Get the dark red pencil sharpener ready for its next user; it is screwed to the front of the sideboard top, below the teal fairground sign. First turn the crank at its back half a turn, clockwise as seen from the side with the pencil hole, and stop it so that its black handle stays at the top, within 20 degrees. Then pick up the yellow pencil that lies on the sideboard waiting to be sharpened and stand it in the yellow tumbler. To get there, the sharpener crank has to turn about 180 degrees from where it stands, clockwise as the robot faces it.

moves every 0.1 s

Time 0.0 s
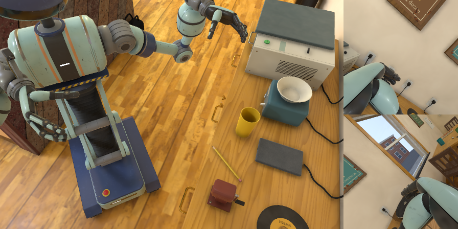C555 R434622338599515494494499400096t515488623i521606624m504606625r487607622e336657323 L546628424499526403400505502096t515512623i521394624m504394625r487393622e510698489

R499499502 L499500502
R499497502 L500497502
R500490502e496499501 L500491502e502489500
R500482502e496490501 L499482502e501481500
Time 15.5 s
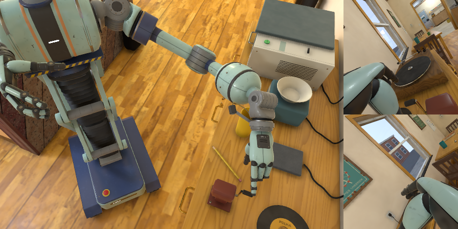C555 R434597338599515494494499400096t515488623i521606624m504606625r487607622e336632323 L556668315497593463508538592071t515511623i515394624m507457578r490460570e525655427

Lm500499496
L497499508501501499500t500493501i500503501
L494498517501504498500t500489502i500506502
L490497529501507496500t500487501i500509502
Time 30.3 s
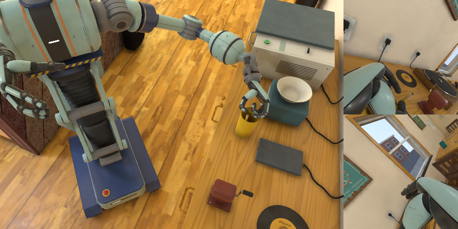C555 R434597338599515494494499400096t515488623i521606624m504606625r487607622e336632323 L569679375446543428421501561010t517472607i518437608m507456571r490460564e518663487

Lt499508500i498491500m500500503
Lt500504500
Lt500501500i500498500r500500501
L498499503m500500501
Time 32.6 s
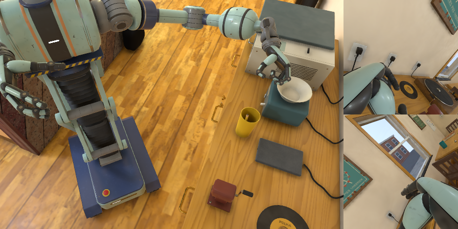C555 R434597338599515494494499400096t515488623i521606624m504606625r487607622e336632323 L582653393446543428420501561019t517477606i517430608m507456574r490460566e521653489

hold
hold
hold
hold
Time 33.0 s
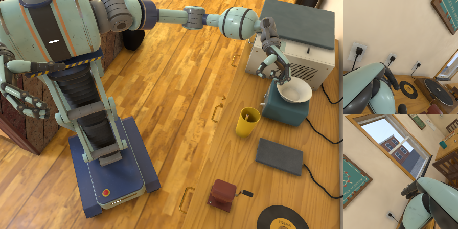C555 R434597338599515494494499400096t515488623i521606624m504606625r487607622e336632323 L582653393446543428420501561019t517477606i517430608m507456574r490460566e521653489

hold
hold
hold
hold
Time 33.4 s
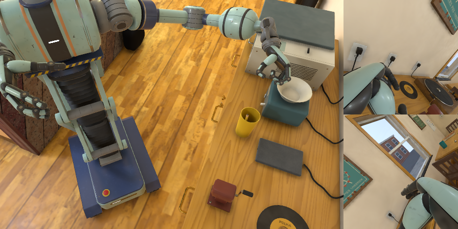C555 R434597338599515494494499400096t515488623i521606624m504606625r487607622e336632323 L582653393446543428420501561019t517477606i517430608m507456574r490460566e521653489

hold
hold
hold
hold
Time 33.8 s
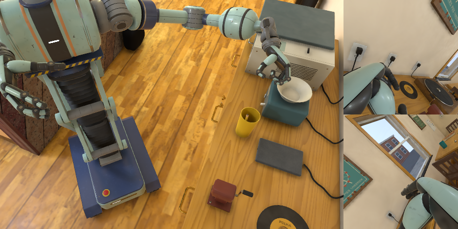C555 R434597338599515494494499400096t515488623i521606624m504606625r487607622e336632323 L582653393446543428420501561019t517477606i517430608m507456574r490460566e521653489

done
